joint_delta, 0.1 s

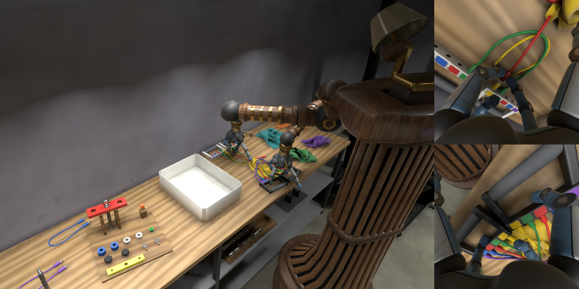R joints -14 79 -116 98 74 -67 90, 354 254 19, 0 0 -100, 88 47 0, 163, tips 0 -148 155, 80 0 179, 0 34 132, -81 -1 179. L joints 62 86 -119 93 84 -61 64, 650 460 38, 0 0 -100, -86 -51 0, 163, tips 0 148 155, 16 0 179, 0 -34 132, -11 0 177. Torso joints 400. Base. Camera -901 1089 1170, 80 -26 -54, -28 -96 5

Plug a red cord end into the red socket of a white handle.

R494498506481506499484499t500500500i499500500m500500500r502503501 L503502505498505496512501t500500500i484500491m500501500r515499490 B500500500
